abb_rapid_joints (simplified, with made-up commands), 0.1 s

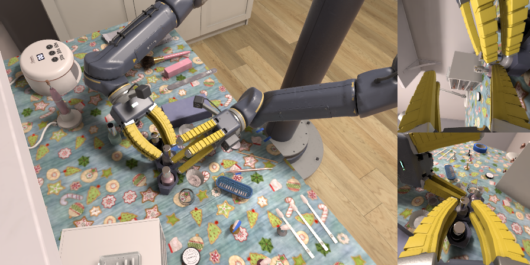R joints 47 9 -14 37 106 -94 -67, 745 -99 54, 11 86 -50, 99 -10 5, 26. L joints 59 9 -110 69 -20 -77 73, 758 -42 98, 97 -22 2, -4 -26 -97, 105. Camera 976 173 646, -45 -33 -83, -61 79 2
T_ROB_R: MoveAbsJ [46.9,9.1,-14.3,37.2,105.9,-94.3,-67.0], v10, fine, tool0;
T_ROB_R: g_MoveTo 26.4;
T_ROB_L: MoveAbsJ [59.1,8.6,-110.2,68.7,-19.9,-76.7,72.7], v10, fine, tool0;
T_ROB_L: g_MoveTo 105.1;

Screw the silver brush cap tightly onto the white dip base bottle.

T_ROB_R: MoveAbsJ [47.0,9.1,-14.3,36.9,105.8,-94.3,-67.2], v20, fine, tool0;
T_ROB_R: g_MoveTo 29.8;
T_ROB_L: MoveAbsJ [58.8,8.2,-110.8,67.9,-19.8,-76.3,72.1], v80, fine, tool0;
T_ROB_L: g_MoveTo 108.7;
